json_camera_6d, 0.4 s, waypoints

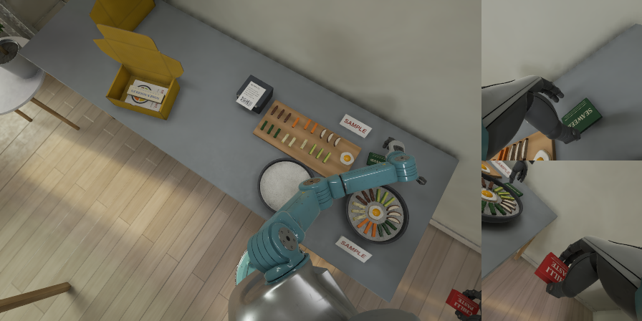R 686 440 800, 8 22 97, 57 -81 14, 46, tips 15 14 124, 21 74 125, 4 75 125. L 565 -14 1019, 4 27 96, -35 91 -24, 73, tips 15 -3 124, 21 -91 125, 4 -91 125. Base. Camera 1066, -5 -26 -96
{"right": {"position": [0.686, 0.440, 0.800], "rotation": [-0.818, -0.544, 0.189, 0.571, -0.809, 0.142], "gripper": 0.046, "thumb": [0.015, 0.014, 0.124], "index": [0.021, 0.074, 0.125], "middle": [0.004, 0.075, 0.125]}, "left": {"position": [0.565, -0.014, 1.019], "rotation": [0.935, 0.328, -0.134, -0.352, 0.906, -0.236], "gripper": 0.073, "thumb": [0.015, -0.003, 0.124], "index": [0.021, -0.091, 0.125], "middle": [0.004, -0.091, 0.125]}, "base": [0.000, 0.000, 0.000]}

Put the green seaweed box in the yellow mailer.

{"right": {"position": [0.686, 0.440, 0.799], "rotation": [-0.818, -0.544, 0.188, 0.570, -0.809, 0.142], "gripper": 0.031, "thumb": [0.015, 0.021, 0.124], "index": [0.021, 0.070, 0.124], "middle": [0.005, 0.072, 0.124]}, "left": {"position": [0.566, -0.012, 1.024], "rotation": [0.937, 0.324, -0.132, -0.347, 0.908, -0.236], "gripper": 0.073, "thumb": [0.015, -0.002, 0.124], "index": [0.021, -0.091, 0.125], "middle": [0.004, -0.091, 0.125]}, "base": [0.000, 0.000, 0.000]}
